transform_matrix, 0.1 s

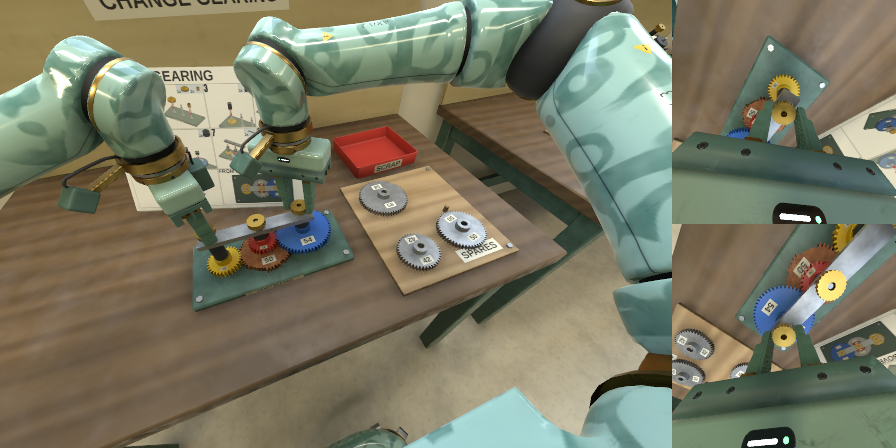R 530 -73 115, 0 0 -100, 57 82 0, 31. L 528 89 111, 0 0 -100, 94 35 0, 31. Base. Camera 218 -27 413, 62 -23 -75, -35 -94 0
right matrix: -0.819 0.573 -0.005 0.530 0.573 0.819 0.001 -0.073 0.004 -0.002 -1.000 0.115; gripper: 0.031
left matrix: -0.353 0.936 0.002 0.528 0.936 0.353 -0.005 0.089 -0.005 0.000 -1.000 0.111; gripper: 0.031
base: 0.000 0.000 0.000

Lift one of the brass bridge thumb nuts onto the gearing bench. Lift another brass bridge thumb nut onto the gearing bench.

right matrix: -0.851 0.525 -0.006 0.530 0.525 0.851 0.001 -0.073 0.005 -0.002 -1.000 0.115; gripper: 0.026
left matrix: -0.348 0.937 0.001 0.528 0.937 0.348 -0.003 0.089 -0.003 0.000 -1.000 0.111; gripper: 0.025
